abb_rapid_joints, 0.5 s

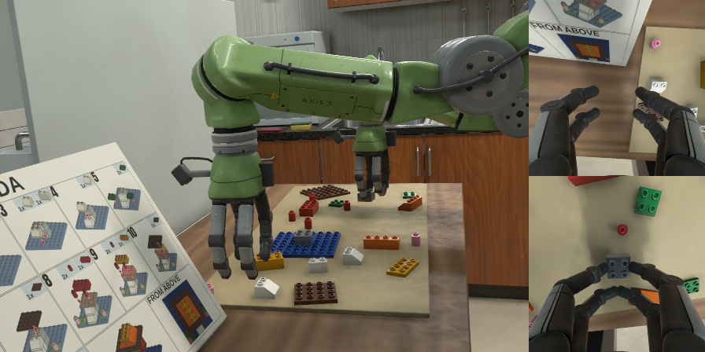R joints 4 8 -5 110 121 147 -147, 443 -223 57, 0 0 -100, -11 -99 0, 25, tips 18 -18 147, 18 23 147, -18 6 142, -18 -4 142. L joints 17 0 55 46 135 127 -147, 527 336 100, 0 0 -100, 9 -100 0, 50, tips 18 33 146, 18 -33 146, -18 -33 146, -18 33 146. Torso joints 773. Base. Camera 234 1015 366, 35 -92 -20, -94 -34 -8
T_ROB_R: MoveAbsJ [4.1,7.8,-5.3,110.0,120.6,147.3,-147.3], vmax, fine, tool0;
T_ROB_R: g_MoveTo 24.9;
T_ROB_R: Set_thumb [18.4,-17.6,146.7];
T_ROB_R: Set_index [18.4,23.3,146.9];
T_ROB_R: Set_middle [-18.4,5.7,142.0];
T_ROB_R: Set_ring [-18.4,-4.4,141.5];
T_ROB_L: MoveAbsJ [17.2,0.4,55.1,46.2,135.0,126.9,-146.9], vmax, fine, tool0;
T_ROB_L: g_MoveTo 49.6;
T_ROB_L: Set_thumb [18.4,32.8,146.3];
T_ROB_L: Set_index [18.4,-32.8,146.4];
T_ROB_L: Set_middle [-18.4,-32.8,146.4];
T_ROB_L: Set_ring [-18.4,32.8,146.4];
Set_torso [773.2];
Set_base [0.0,0.0,0.0];

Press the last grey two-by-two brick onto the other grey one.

T_ROB_R: MoveAbsJ [-10.6,15.3,-5.9,103.3,120.7,147.3,-105.3], vmax, fine, tool0;
T_ROB_R: g_MoveTo 9.9;
T_ROB_R: Set_thumb [18.4,5.3,135.7];
T_ROB_R: Set_index [18.4,-11.7,130.9];
T_ROB_R: Set_middle [-18.4,-11.2,132.1];
T_ROB_R: Set_ring [-18.4,11.5,132.5];
T_ROB_L: g_MoveTo 49.8;
T_ROB_L: Set_index [18.4,-33.1,146.4];
T_ROB_L: Set_middle [-18.4,-33.1,146.4];
T_ROB_L: Set_ring [-18.4,33.1,146.4];
Set_base [-0.1,0.0,0.0];
